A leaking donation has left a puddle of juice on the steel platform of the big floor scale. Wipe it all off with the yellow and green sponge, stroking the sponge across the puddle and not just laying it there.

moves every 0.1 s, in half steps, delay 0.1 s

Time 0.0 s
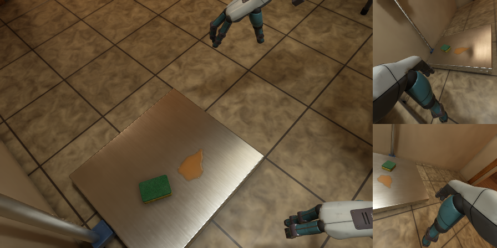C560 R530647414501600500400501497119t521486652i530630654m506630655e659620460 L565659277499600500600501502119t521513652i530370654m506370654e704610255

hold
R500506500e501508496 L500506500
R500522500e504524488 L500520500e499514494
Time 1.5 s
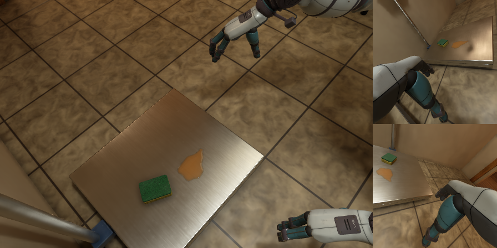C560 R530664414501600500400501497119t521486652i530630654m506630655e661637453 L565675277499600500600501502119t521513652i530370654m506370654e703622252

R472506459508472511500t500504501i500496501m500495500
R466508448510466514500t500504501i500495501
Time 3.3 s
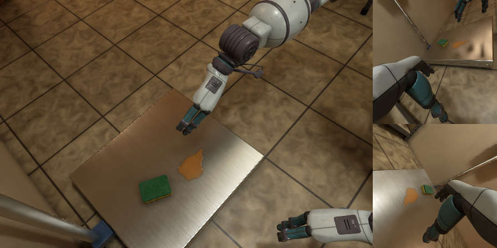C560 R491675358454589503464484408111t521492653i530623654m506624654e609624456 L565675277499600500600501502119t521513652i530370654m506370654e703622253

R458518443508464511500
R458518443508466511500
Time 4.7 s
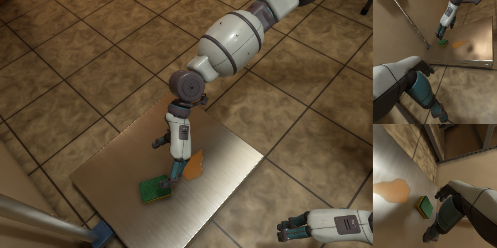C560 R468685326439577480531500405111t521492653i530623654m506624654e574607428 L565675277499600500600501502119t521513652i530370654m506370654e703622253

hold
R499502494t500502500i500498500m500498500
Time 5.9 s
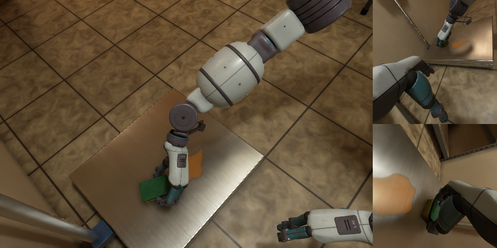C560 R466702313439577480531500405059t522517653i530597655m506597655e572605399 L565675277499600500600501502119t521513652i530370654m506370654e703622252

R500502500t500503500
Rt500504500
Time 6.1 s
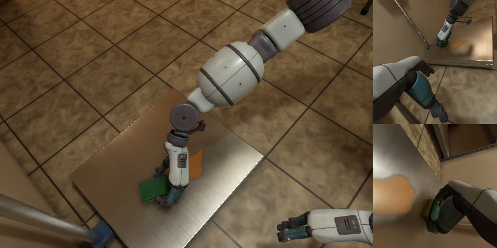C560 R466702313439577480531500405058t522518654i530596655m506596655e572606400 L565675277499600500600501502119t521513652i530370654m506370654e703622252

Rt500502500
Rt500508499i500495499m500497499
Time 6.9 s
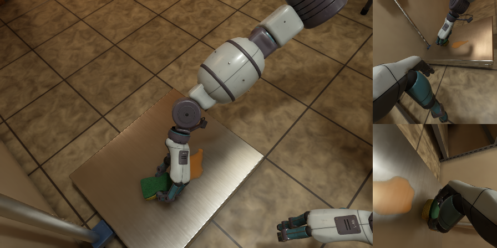C560 R468699316439577481531500405043t522526653i530589654m506590654e574608409 L565675277499600500600501502119t521513652i530370654m506370654e703622252

R519494521t500502500
R507498507m500498500
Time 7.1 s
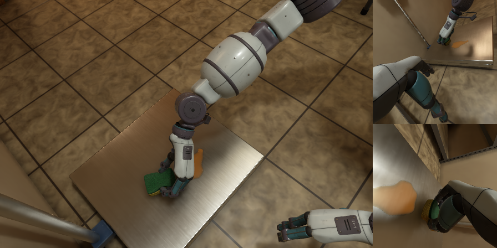C560 R471699319439577481531500405044t522525653i530589655m506589654e575609415 L565675277499600500600501502119t521513652i530370654m506370654e703622252

Rt500502500
Ri500498500 L500500500
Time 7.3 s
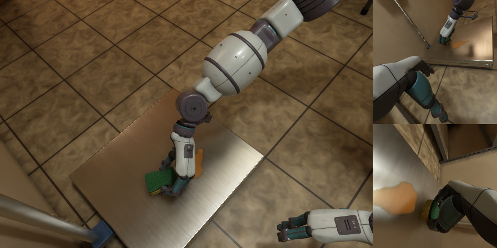C560 R471699319439577480531500405045t521524653i530589655m506589654e575609415 L565675277499600500600501502119t521513652i530370654m506370654e703622252

hold
R507510505t500503500
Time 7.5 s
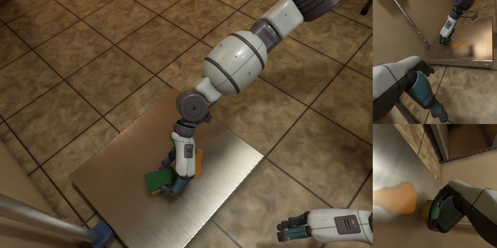C560 R471699319439577480531500405046t521523653i530590655m506589654e575609415 L565675277499600500600501502119t521513652i530370654m506370654e703622252

R520526517
R536528530
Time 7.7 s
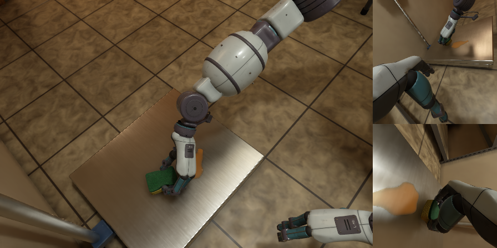C560 R472700320439577480531500405047t521522654i530590655m506589654e575610416 L565675277499600500600501502119t521513652i530370654m506370654e703622252

R548514540e529518573
R559504548t501503500e532516592
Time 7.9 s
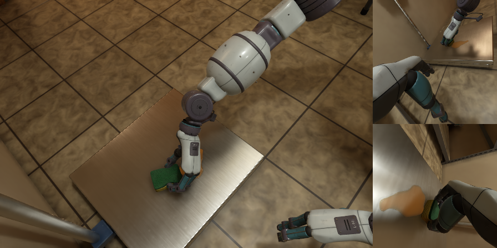C560 R478703324439577480531500405047t521522654i530590655m506589654e579613424 L565675277499600500600501502119t521513652i530370654m506370654e703622252

R564502555m500499500e538514595
R566504555498498500500i500498500e540510591
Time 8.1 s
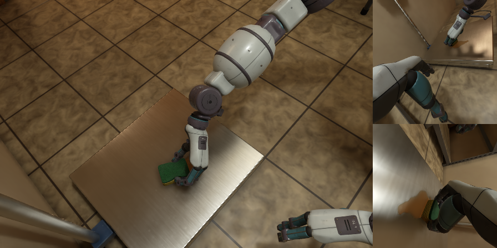C560 R483703328439577481531500405048t521521654i530590655m506589654e581614429 L565675277499600500600501502119t521513652i530370654m506370654e703622252

R564502555
R564502555
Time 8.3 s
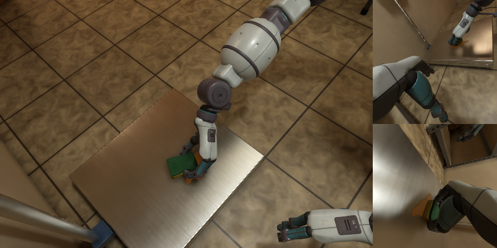C560 R490703334439576480531500405049t521521654i530590655m506590655e585615439 L565675277499600500600501502119t521513652i530370654m506370654e703622252

R564502555
R567502549
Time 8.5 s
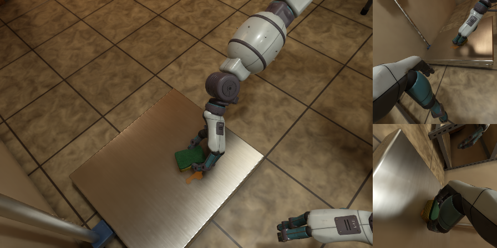C560 R496703340439577480531500405049t521521654i530591655m506590655e589615448 L565675277499600500600501502119t521513652i530370654m506370654e703622252

R570502541
R565502512
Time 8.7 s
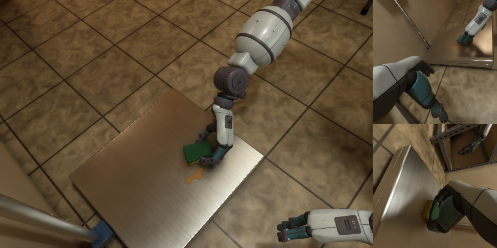C560 R505703346439577480531500405049t521521654i530591655m506590655e597616459 L565675277499600500600501502119t521513652i530370654m506370654e703622252

R553502470
R523502441
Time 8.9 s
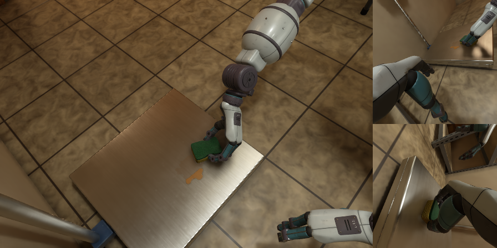C560 R510703345439577479531499405049t521521654i530590655m506590655e598616461 L565675277499600500600501502119t521513652i530370654m506370654e703622252

R479502438
R449500439
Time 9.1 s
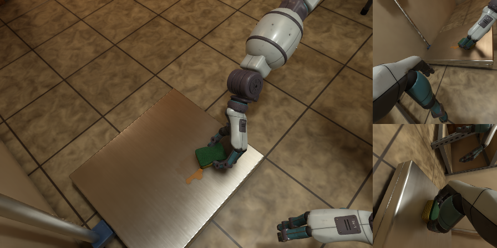C560 R511703339439576479531499405049t521521654i530590655m506590655e599618458 L565675277499600500600501502119t521513652i530370654m506370654e703622252

R438500444
R438502446
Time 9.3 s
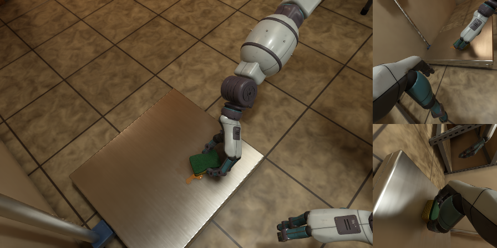C560 R504703331439577479531499405049t521521654i530590655m506590655e593618447 L565675277499600500600501502119t521513652i530370654m506370654e703622252

R436500445
R436500445e453486422
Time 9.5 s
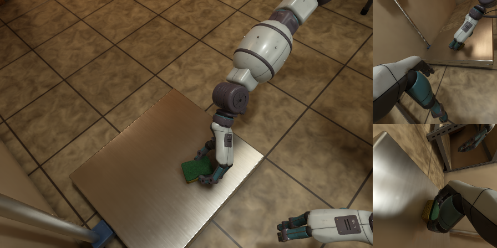C560 R499703327439577479531499405049t521521654i530590655m506590655e590618443 L565675277499600500600501502119t521513652i530370654m506370654e703622252

R435498449
R436486458
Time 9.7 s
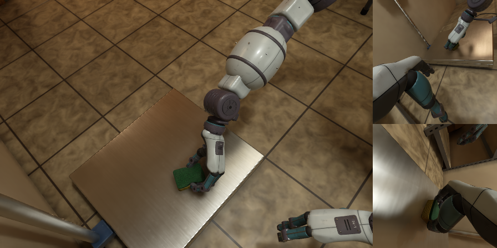C560 R490703320439577479532499405049t521521654i530590655m506590655e583616430 L565675277499600500600501502119t521513652i530370654m506370654e703622252

R440468470
R454468485
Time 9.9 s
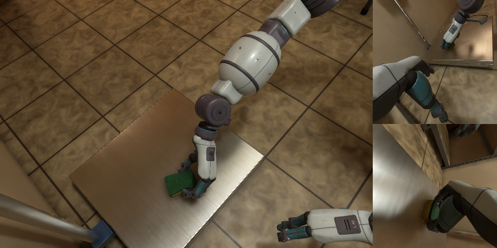C560 R485701316439577479532499405049t521521654i530590655m506590655e582615426 L565675277499600500600501502119t521513652i530370654m506370654e703622252

R481484495
hold
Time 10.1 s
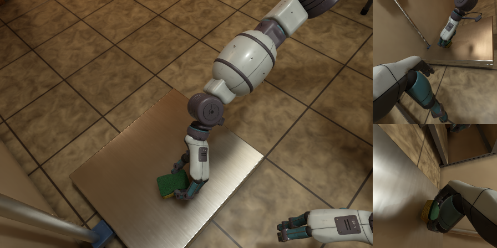C560 R481698315439577479531499405049t521521654i530590655m506590655e579612422 L565675277499600500600501502119t521513652i530370654m506370654e703622252

R500500500
hold
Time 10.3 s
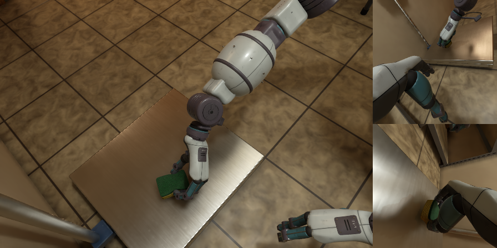C560 R481698315439577479531500405049t521521654i530590655m506590655e578612422 L565675277499600500600501502119t521513652i530370654m506370654e703622252

R484500498
R460500496
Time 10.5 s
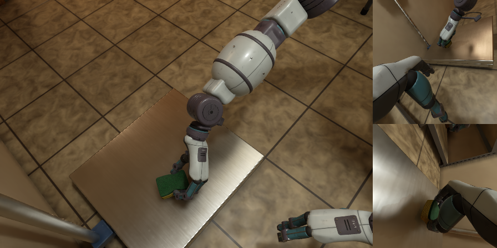C560 R479698315439577479531499405049t522521654i530590655m506590655e578612421 L565675277499600500600501502119t521513652i530370654m506370654e703622252

R444502493
R442512493
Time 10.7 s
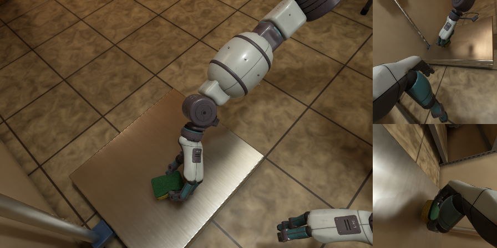C560 R475698314439577479532499405049t522521654i530590655m506590655e577611418 L565675277499600500600501502119t521513652i530370654m506370654e703622252

R455520493
R468526495e480474430
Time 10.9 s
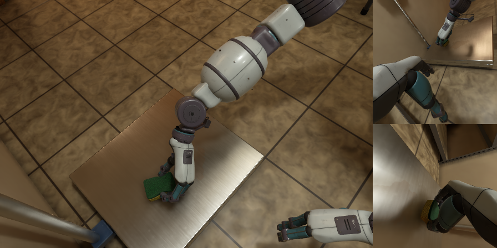C560 R469699313439577479532499405049t522521654i530590655m506590655e575609410 L565675277499600500600501502119t521513652i530370654m506370654e703622252

R482520499e485478455
hold
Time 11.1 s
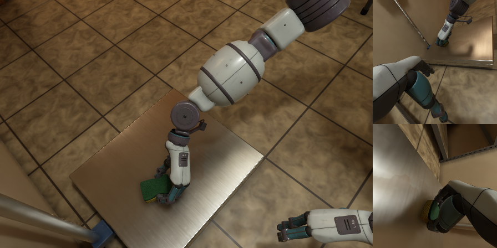C560 R466702313439576479532499405049t521521654i530590655m506590655e572605400 L565675277499600500600501502119t521513652i530370654m506370654e703622252

hold
hold
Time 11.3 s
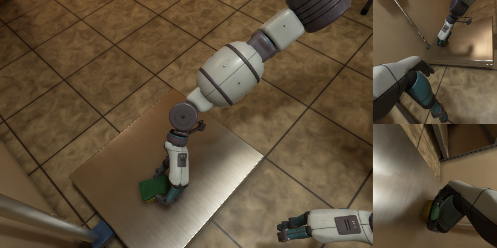C560 R466702313439576479532499405049t521521654i530590655m506590655e572605399 L565675277499600500600501502119t521513652i530370654m506370654e703622252

hold
R500500500
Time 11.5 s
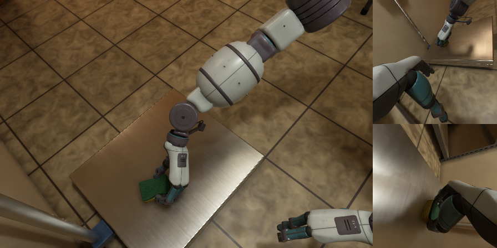C560 R466702313439576479532499405049t521521654i530590655m506590655e572605400 L565675277499600500600501502119t521513652i530370654m506370654e703622252

Rt500501500i500501500m500502500
R500498500t500490501i500514501m500515501
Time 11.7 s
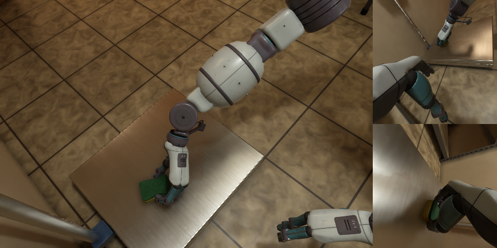C560 R466702313439576479531499405050t521520654i530591655m506590655e572605400 L565675277499600500600501502119t521513652i530370654m506370654e703622252

Rt500478500i500526500m500524501
R500494498t500478499i500526499m500524500
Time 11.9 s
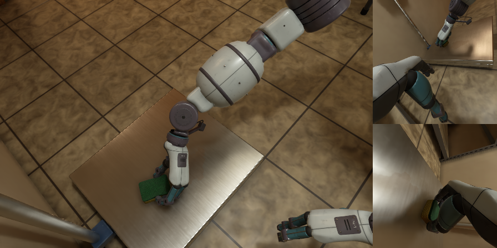C560 R466702313439577479531499405064t521515655i530599656m506599656e572605400 L565675277499600500600501502119t521513652i530370654m506370654e703622252

R500480498m500517498
R502462500t500493499e490494551
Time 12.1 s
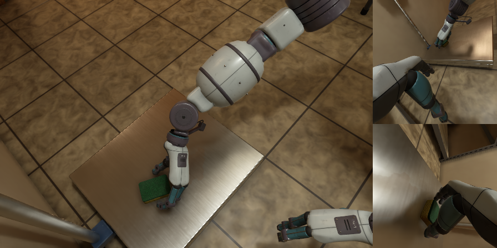C560 R466701313439577479531499405096t521499654i530617655m506615656e572605401 L565675277499600500600501502119t521513652i530370654m506370654e703622252

R510438504
R519420505m500501500
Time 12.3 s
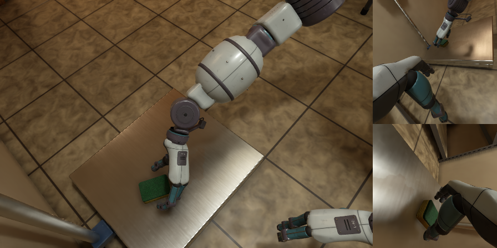C560 R466697313439577480531500405104t521496653i530620655m506620654e571605406 L565675277499600500600501502119t521513652i530370654m506370654e703622252

R539414508
R555418511
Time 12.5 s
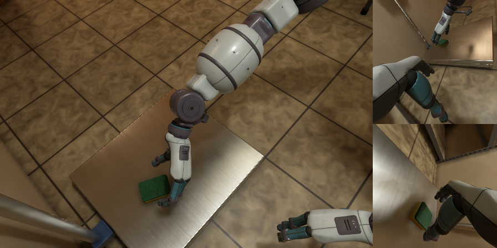C560 R471685314439576480531500405105t521495653i530620655m506621654e569602422 L565675277499600500600501502119t521513652i530370654m506370654e703622252

R567428512
R567444510
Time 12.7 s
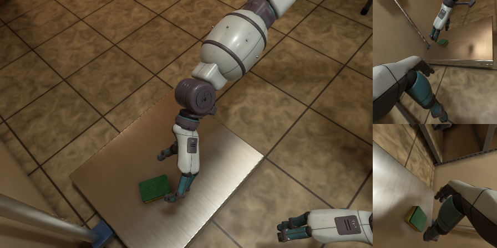C560 R476679315439576480531500405105t521495653i530620655m506621654e568601428 L565675277499600500600501502119t521513652i530370654m506370654e703622252

R543468507e505490547
hold
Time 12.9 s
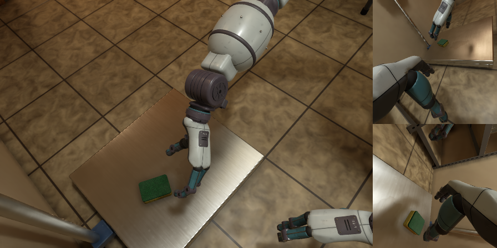C560 R483674316439576480531500405105t521495653i530621655m506621654e569600437 L565675277499600500600501502119t521513652i530370654m506370654e703622252

L500502500
hold
